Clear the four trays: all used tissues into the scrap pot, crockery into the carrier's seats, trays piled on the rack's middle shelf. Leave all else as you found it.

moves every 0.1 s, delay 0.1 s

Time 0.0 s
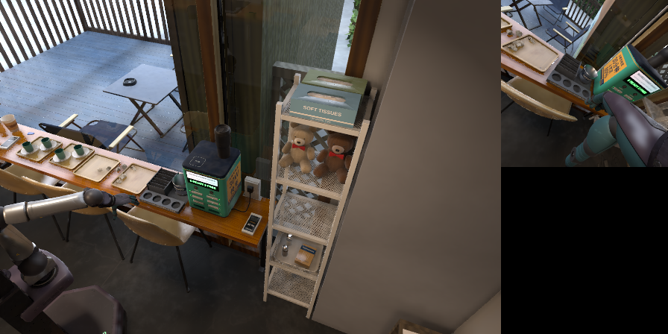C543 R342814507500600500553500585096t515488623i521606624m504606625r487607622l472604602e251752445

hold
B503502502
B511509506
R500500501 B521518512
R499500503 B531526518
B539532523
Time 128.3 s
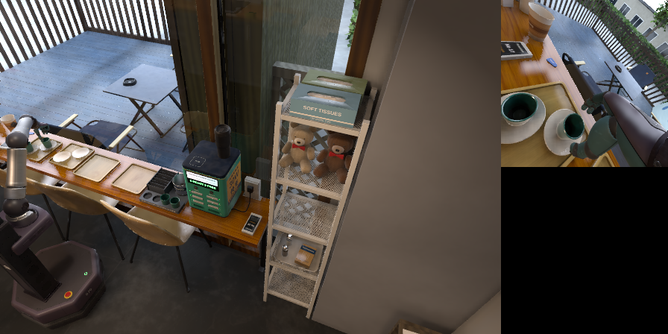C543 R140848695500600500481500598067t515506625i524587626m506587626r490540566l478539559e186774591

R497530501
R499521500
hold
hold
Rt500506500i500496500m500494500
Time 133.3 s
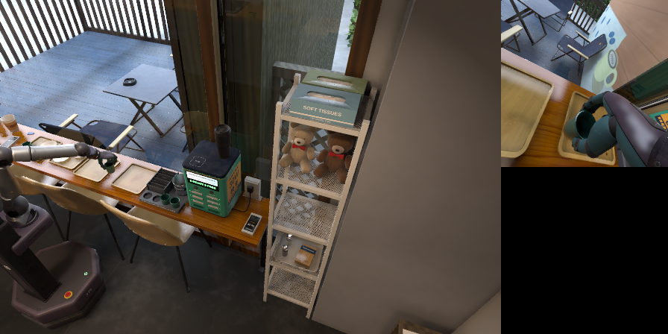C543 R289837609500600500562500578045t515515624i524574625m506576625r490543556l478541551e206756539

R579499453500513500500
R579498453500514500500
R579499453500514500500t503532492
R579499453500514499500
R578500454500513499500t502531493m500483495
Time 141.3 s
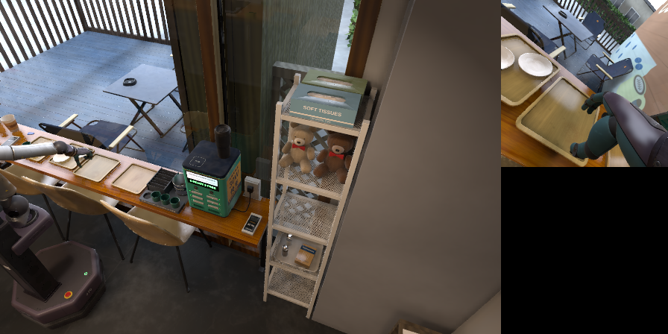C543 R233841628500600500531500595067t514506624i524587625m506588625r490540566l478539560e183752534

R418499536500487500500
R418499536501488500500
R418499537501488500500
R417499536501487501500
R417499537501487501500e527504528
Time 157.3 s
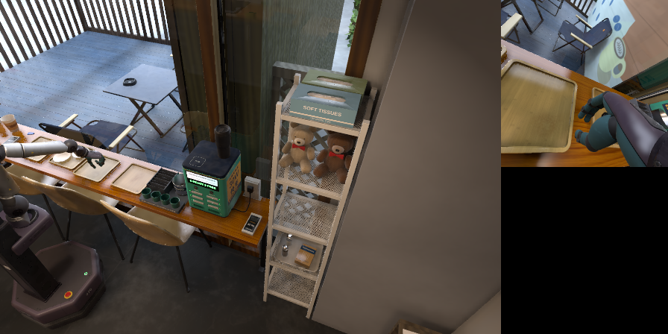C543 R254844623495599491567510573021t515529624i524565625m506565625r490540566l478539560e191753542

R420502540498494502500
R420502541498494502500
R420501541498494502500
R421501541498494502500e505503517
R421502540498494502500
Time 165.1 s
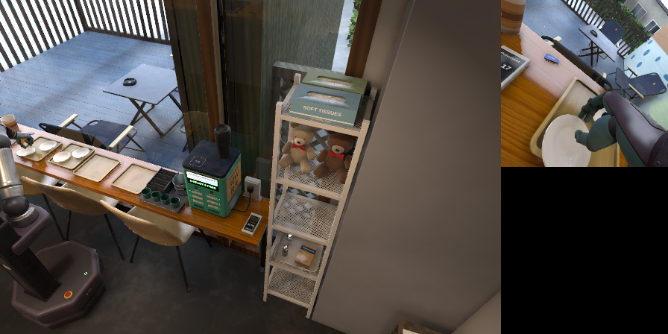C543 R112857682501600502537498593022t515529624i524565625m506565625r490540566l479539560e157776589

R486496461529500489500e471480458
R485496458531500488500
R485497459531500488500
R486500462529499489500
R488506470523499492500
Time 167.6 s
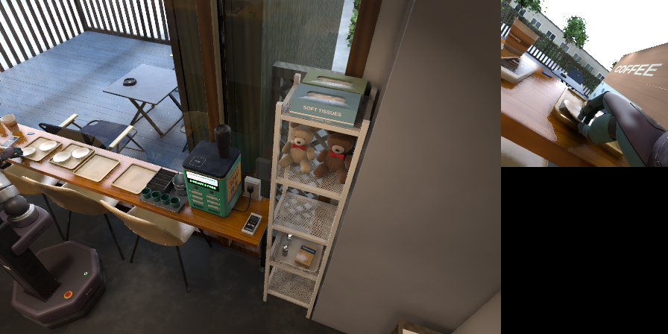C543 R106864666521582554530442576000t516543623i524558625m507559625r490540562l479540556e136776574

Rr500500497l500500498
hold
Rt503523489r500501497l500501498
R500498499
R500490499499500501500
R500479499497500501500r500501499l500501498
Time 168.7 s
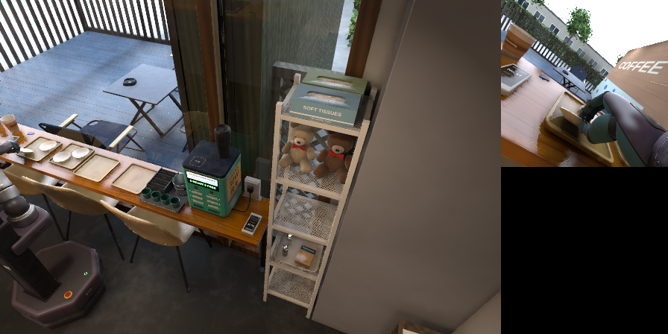C543 R106851666517589543533454582000t515546622i524559625m506558625r490542556l478542551e147768570

R509458502470500512500t503518491i497487495m499487493
R518463498472499511500
R530468493475499509500
R546476488480500505500
R560482483485500502500
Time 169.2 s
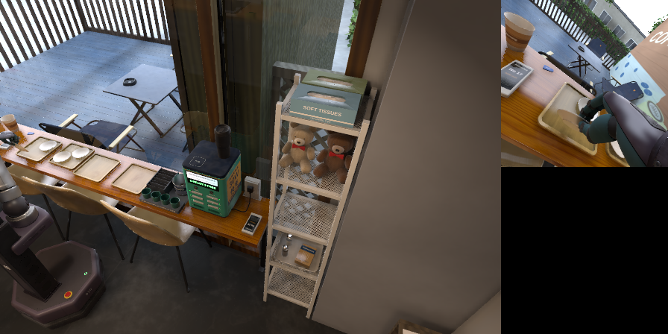C543 R112837664504600507538492592000t516546622i523559625m507559625r490542556l478542551e162763570

R572489479489500499500
R581493476492501498500
R586495474493501497500
R588496473494501496500
R589496473494501496500
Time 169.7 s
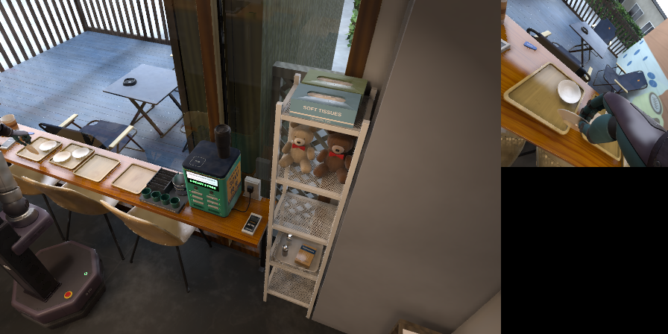C543 R141833655505600492538505592000t516546622i523559625m507559625r490542556l478542551e175755557

R589496473494501496500
R589497473495501496500t502517492m499486493r499501500
R589497473495501496500
R589497473495501496500
R589496473495501496500
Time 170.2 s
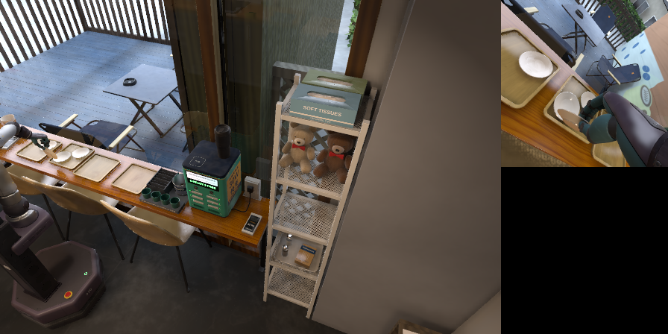C543 R177832645510598485540510591000t516546622i523559625m508558625r490543556l478542551e181752541

R589496472494501495500
R589496473495501495500
R589497473494501496500
R589497473495501496500
R589497473495501496500
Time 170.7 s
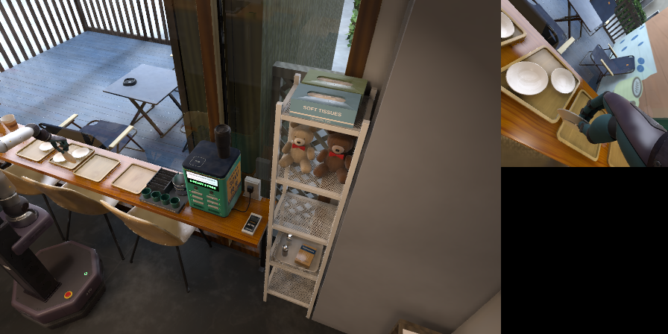C543 R212831634515596477542515590000t516546622i523559625m508558625r490543556l478542551e182752536

R589496473495501495500
R589496473495500495500
R589496473495500495500
R589497472494501496500t502516493m497486492
R589497473494501496500
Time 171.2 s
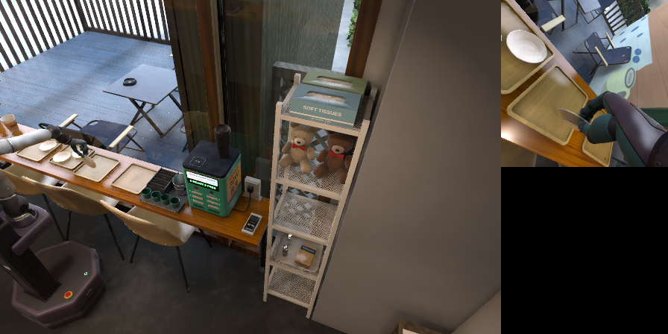C543 R248830623520593470543519588000t516546622i523559625m508558625r490543556l478542551e184753541

R589497473495501496500
R589497473495500495500
R589497472495500495500
R589497473495501495500
R589497473495501495500
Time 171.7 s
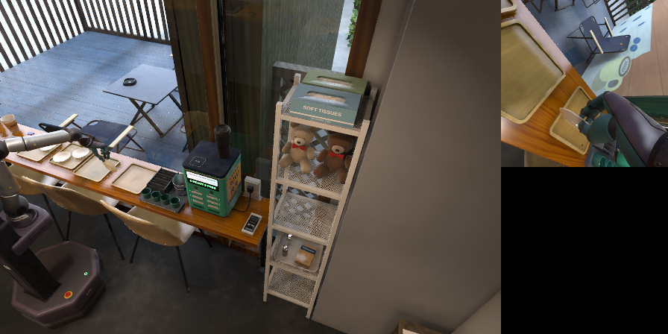C543 R283828613524590463545523586000t515545622i523559625m504557624r490543556l478542551e196756553

R589497473495501495500
R588497472495500496500
R588498471495500496500
R587498470496500497500
R587499470497501497500
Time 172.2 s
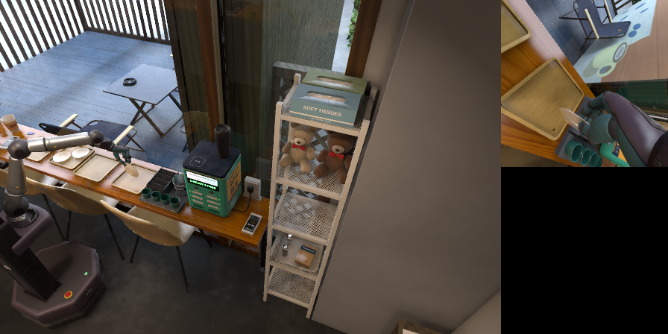C543 R319827602528586457547527584000t515545622i523559625m504557624r490543556l478542551e218766562

R584499469
R580499470499500498500
R560498476
R536498484
Rt501517492i498486494m501488493
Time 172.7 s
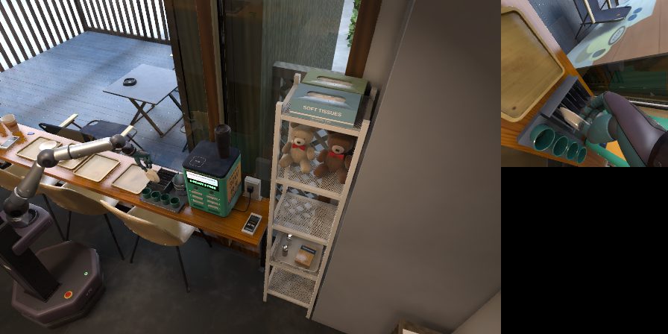C543 R350828590529584454548528583000t515545623i523559625m504557624r490543556l478542551e242783562

hold
hold
hold
hold
hold
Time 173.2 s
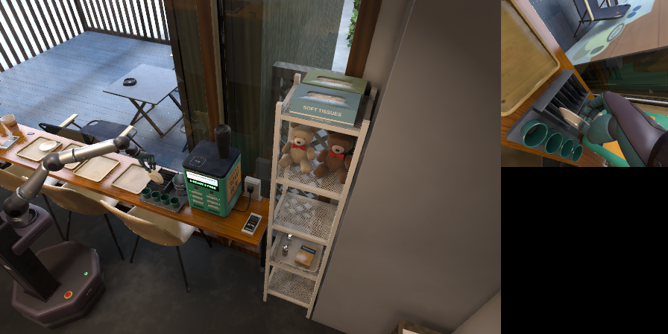C543 R352827589530584454548528583000t515545623i523558625m505557624r490543556l478542551e243784561

hold
hold
R498498500
hold
hold
R498499500
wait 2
Rt500516493
hold
R497505498499498500500
R495513497498495500500
R495521497498495500500
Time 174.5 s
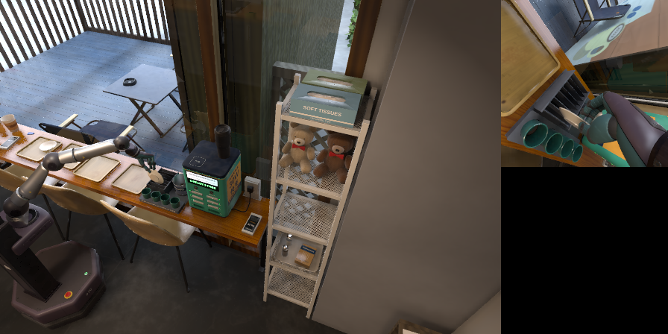C543 R352828589530584454547528583000t515545623i523558625m505557624r490543556l478542551e242783561

R497527499
R498529500
R499528501
R499525501
R499522500
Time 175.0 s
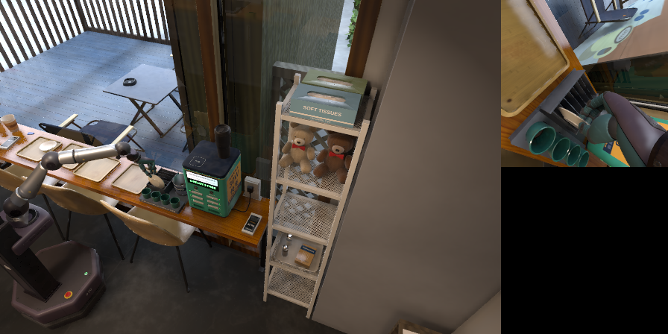C543 R351839589532583454544530585000t515544623i523558625m505557624r490543556l478542551e242783562

R499515500
R499508500t501514494i498488495m500489494
Rt500506498i499495498m500495498
Rt500499500i500501500m500501500
Rt500497500i500503500m500503500
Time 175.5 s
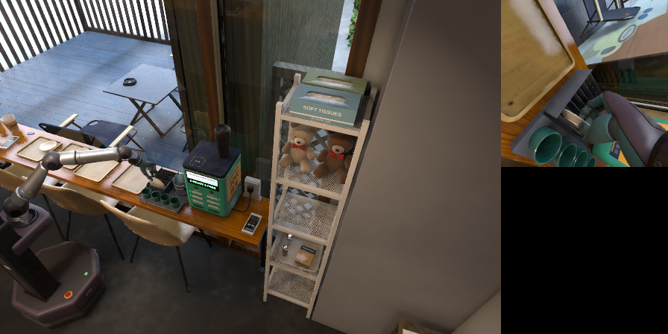C543 R351844589532583454544530585000t514544623i523558625m505558625r490543556l478542551e242783562

Rt500496500i500505500m500504500
Rt500489500i500507500m500506500r500498503l500499503
Rt500489501i500504500m501503500r500499503
Ri501500500r500498506l501498506
Ri501499501r500499505l501500504
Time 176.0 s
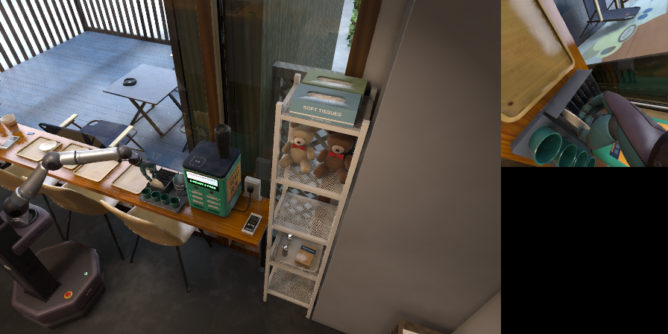C543 R351844589532583454544530585018t514532623i523565625m505564625r490542559l478540553e242783562

Rm501500501r500500504l500500503
Rr500500502l500500502
Rt501499501r500500502
hold
Rl501500501
Rr500499501
R498498499
R495492501l500499501
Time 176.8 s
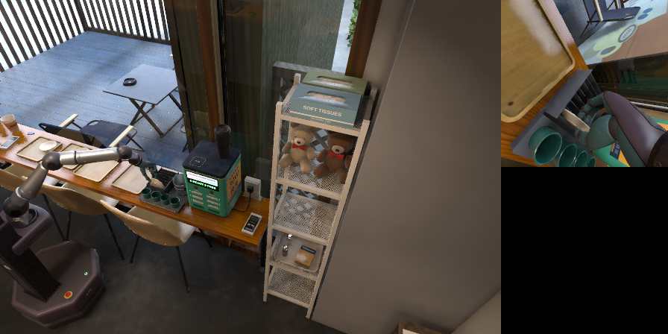C543 R351844589532583454544530585020t515529625i524564626m507564626r490540566l479540559e242783562

R489485504500500501500
R474481513501500502500
R457483523501500503500t500499500i500501500m500501500
R440488532502500504500
R429494539502500504500
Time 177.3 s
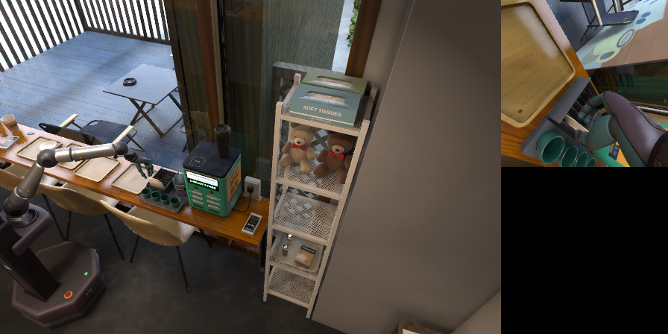C543 R340839596530584455543530585021t515529625i524565626m507564626r490540566l478539560e234776563

R423499542503501505500
R420501543503501505500
R419503543503501505500
R419503543503500505500
R419503543502500505500
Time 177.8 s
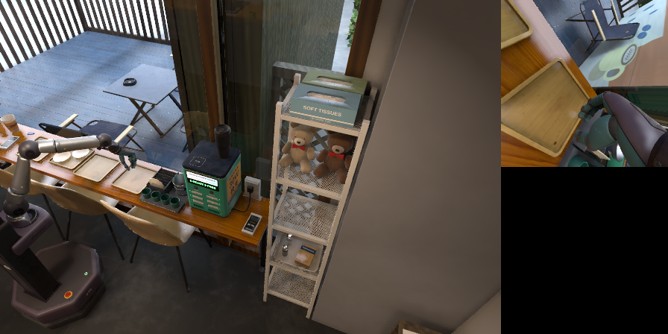C543 R309840613524588458542529586022t515528625i524565626m507565626r490540566l478539560e214765565

R419503543502501505500
R419504543502501506500
R419504543503501506500
R420504543503501506500
R420503543503500505500
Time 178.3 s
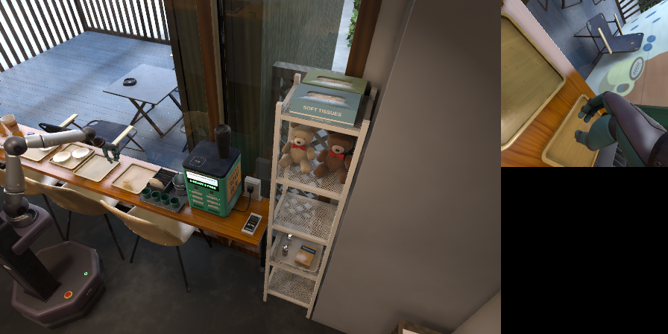C543 R277841631517591461541529586022t515528625i524565626m507565626r490540566l478539560e200761566

R420503543503500505500
R419503544503500505500
R419504543503501505500
R420504543503501505500
R420504543503501505500
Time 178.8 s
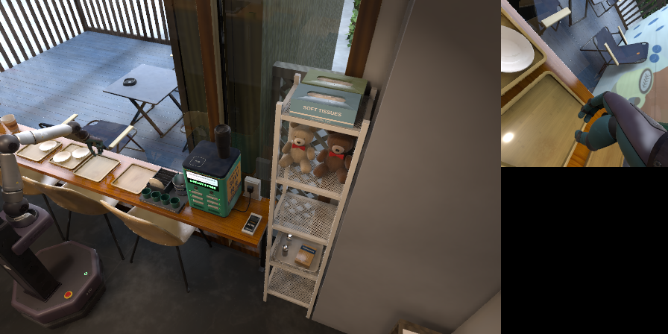C543 R245843649511593465540528587022t515528625i524565626m507565626r490540566l478539560e191760568

R420504543503501505500
R420504543503501506500
R420503543503500505500
R420504543503500505500
R420503543503500505500
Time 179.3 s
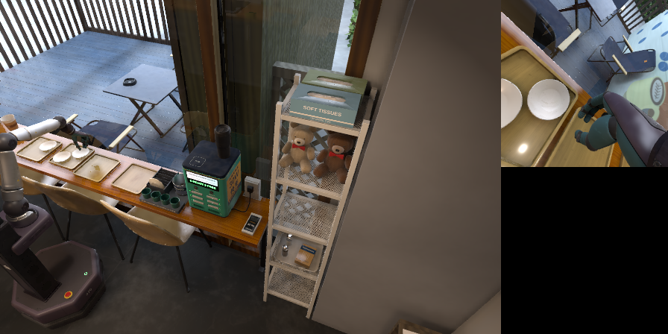C543 R213845668505595468539528588022t515528625i524565626m507565626r490540566l478539560e183763576

R420504543503501506500
R420504543503501506500
R420504543503501505500
R421504543503500505500
R420504542503500505500
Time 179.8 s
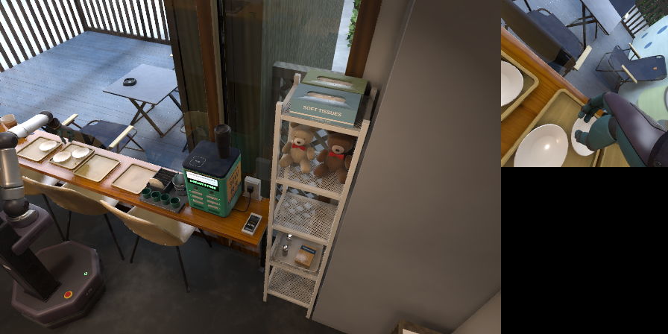C543 R181847686498596472537527589022t515528625i524565626m507565626r490540566l478539560e174771588

R420504542503500505500
R420504542503501505500
R422503542503501505500
R440503532
R463501518502500503500
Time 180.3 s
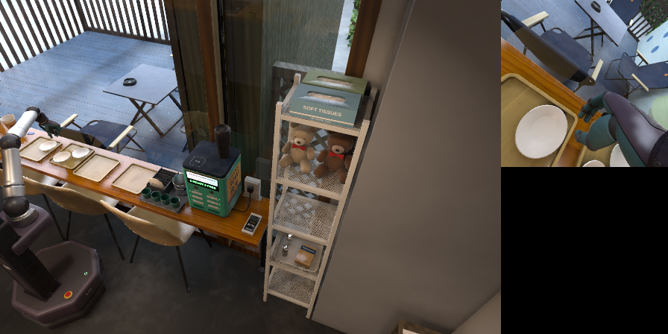C543 R150848703492596475537526589022t515528625i524565626m507565626r490540566l478539560e163789603

R484499507501500502500
R495498502
hold
hold
hold
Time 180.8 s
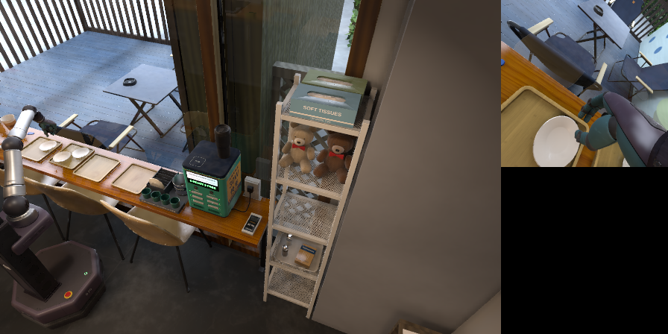C543 R146849705490596475536526589022t515528625i524565626m507565626r490540566l478539560e162793605

hold
hold
hold
R502499498
R503499497
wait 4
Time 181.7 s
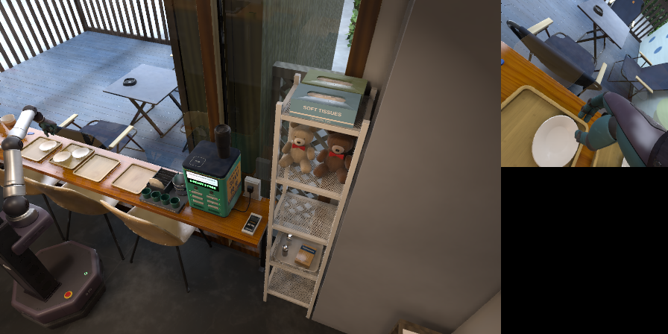C543 R147849705490596475536526589022t515528625i524565626m507565626r490540566l478539560e162792605

R498509501
R496519503
R495531504
R496536504
R498530502
R499519499
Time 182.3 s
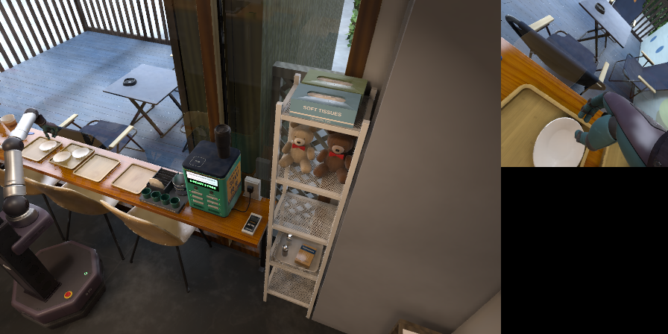C543 R145858707490596475536527589022t515528625i524565626m507565626r490540566l478539560e161796607

R498508493
R495504486
R493503481
R491504477
R490504473
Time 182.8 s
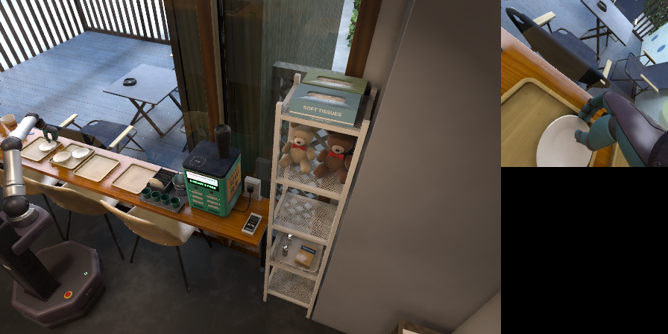C543 R143862703490596476536526589022t515528625i524565626m507565626r490540566l478539560e160791603

R489503469
R488501467
R488500465
R487499466i499499500
R488499467m499501499
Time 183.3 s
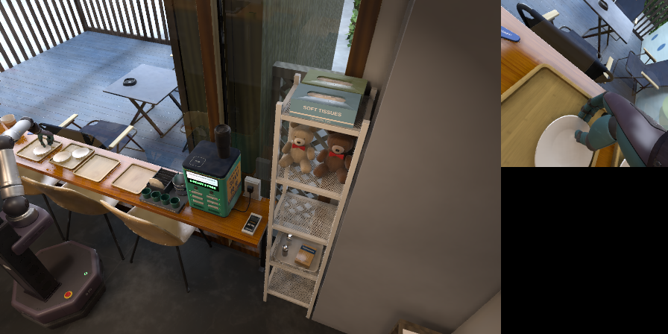C543 R139863691490597476536526590022t515528625i524566626m507565626r490540566l478539560e157781594

R489499470
R491499473
R492499477i500500499
R493499480m501500501
R495496485502500499500i500499499
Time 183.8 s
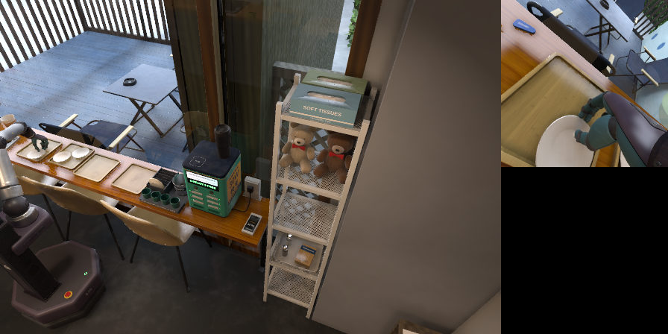C543 R134863681490597476536526589023t515529625i523566625m506566625r490540566l478539560e155775587

R497493490505500498500
R498485493510499496500m500499500
R498480493514499495500
R499482494513499495500i500500501
R499488496m499498499
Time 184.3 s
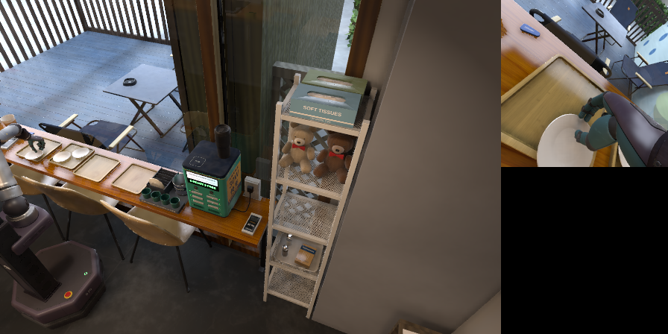C543 R133859677495599486536515592022t515529625i523565625m507566626r490540566l478539560e153770578

R500494498
hold
R500498499501500500500
hold
hold
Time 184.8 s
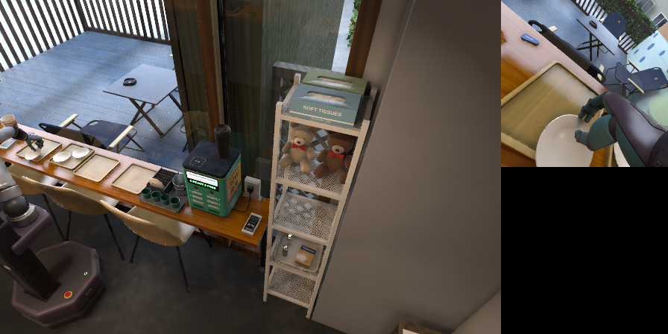C543 R133857677497600491536509593022t515529625i523565626m506565625r490540566l478539560e152769577

hold
Rm501499500
Re507499503
Re513499506
Rm500499499e517498508
R501499498e518498508
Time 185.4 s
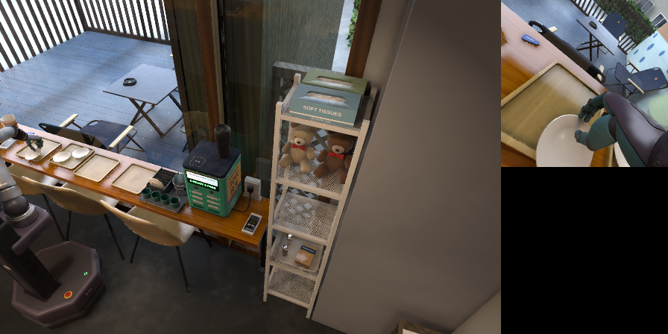C543 R133857677497600492536509593022t515529625i523565626m507565626r490540566l478539560e155769578

R499498493504500498500e509495498
R495498486510500496500e497492484
R490497476518500493500
R486496467524500491500
R484496461528500489500m500499500
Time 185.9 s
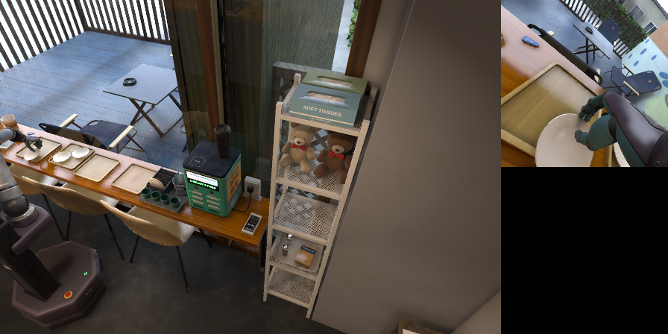C543 R131857674502600503537496593022t515529625i523566626m507566625r490540566l478539560e153765570

R483496459531500489500
R483497459531499489500i501499499e460502452
R483498461530499489500e464506461
R486503468525499491500
R490510477519499494500i500499500m500497499
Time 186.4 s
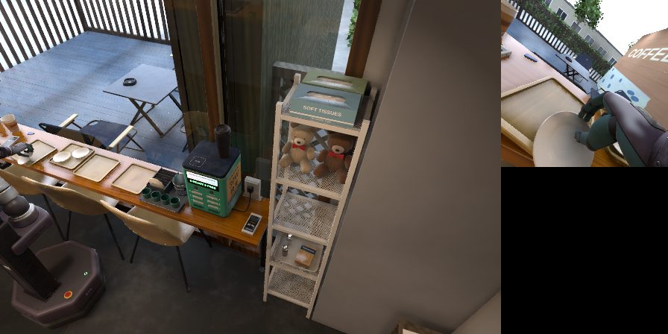C543 R126856660517589541533455583023t515529625i524566625m507566626r490540566l478539560e139765553

R494517487512499496500
R499519496m500499499
R501518502i499500500m500501500
R503514505t500505499i499497500m500497500
R503510504t500506500i500496500m500496501
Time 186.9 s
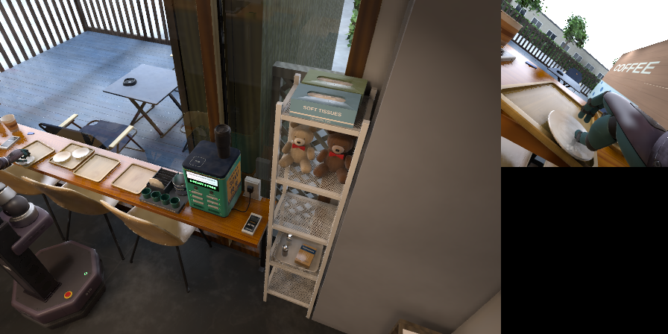C543 R124862657521582553530443576019t515531624i524565625m507564625r490540566l478539560e131771553

R503506503i500496500
Rt499500501i500495500m500495500
Rt499500501i500495500m500494500
Rt499500501i500495500m500495500
Rt500501501i500495500m500495500
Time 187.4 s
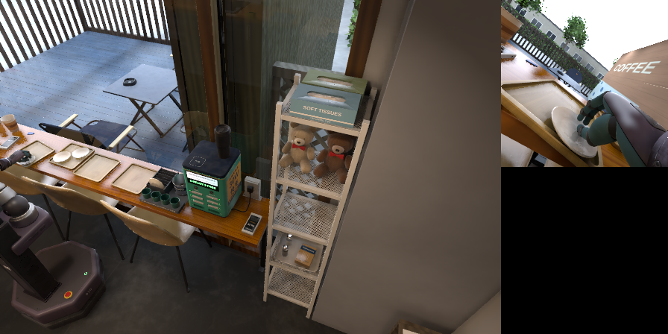C543 R124864658521582553530443576002t515540623i524557625m507556626r490540566l478539560e130771553

Rt500501501i500495500m500495500
Rm500498500
Rt500505498i499496499m499496498l501500499
Rt501515494i498492496m499491495r500500497l501501498
Rt502520491i497489495m499489494l501500497
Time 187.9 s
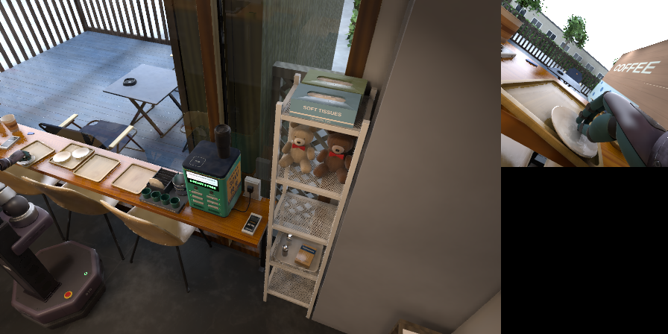C543 R124864658521582553530443576000t515543624i524552625m506552625r490540566l479539559e130772554

Rt501511496i499495498m499494497r500500497l501500497
Rt500501500i500499500m499498500r500500497l501500497
Ri500499500m499499500r500500497
Rl500500498
R499496495t500499500i500501500m500502500l500500499
